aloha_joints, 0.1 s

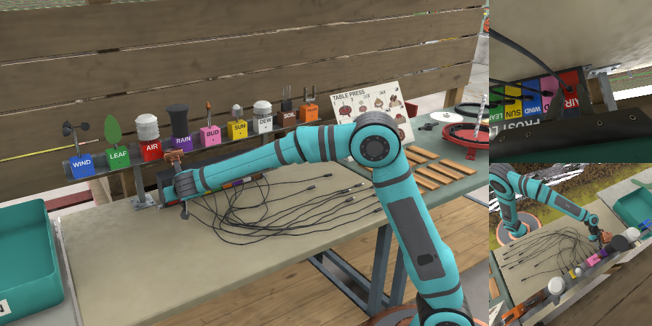R joints -42 21 94 -64 41 88, 812 509 59, 81 -6 -58, 7 100 0, 23. Camera -346 925 768, 76 -47 -44, -54 -84 -4
[-0.741, 0.359, 1.641, -1.111, 0.718, 1.531, 0.21]

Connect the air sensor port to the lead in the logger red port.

[-0.763, 0.341, 1.645, -1.111, 0.773, 1.567, 0.21]
